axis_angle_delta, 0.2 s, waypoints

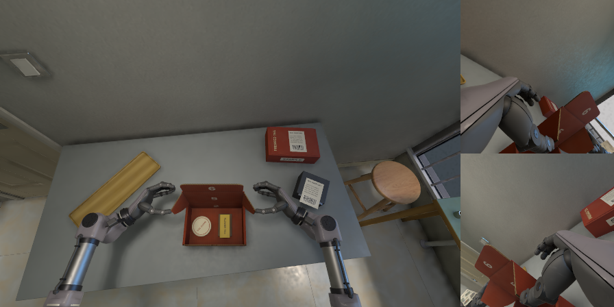R 405 -100 187, -1 100 -9, 100 1 -2, 71, tips 16 3 125, 24 89 125, 5 90 125, -15 89 121, -37 88 110. L 404 218 187, 0 -100 -9, -100 0 2, 71, tips 15 -3 124, 24 -89 125, 5 -90 125, -15 -90 122, -37 -89 109. Base. Head 0 63. Camera 223 0 905, 45 0 -89, 0 -100 0

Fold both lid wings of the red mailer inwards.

right position: -1.0 2.0 0.1; rotation: 0.15 -0.46 -0.88 0.3; gripper: 6.9; thumb: 0.0 0.1 0.0; index: 0.0 -0.1 0.0; middle: 0.0 0.0 0.0; ring: 0.0 0.0 0.0; little: 0.0 0.2 0.0
left position: -1.0 -2.0 0.0; rotation: -0.18 -0.21 0.96 0.3; gripper: 6.9; thumb: 0.0 -0.2 0.0; index: 0.0 0.0 0.0; middle: 0.0 0.0 0.0; ring: 0.0 0.0 0.0; little: 0.0 0.0 0.0
base: 0.0 0.0 0.0
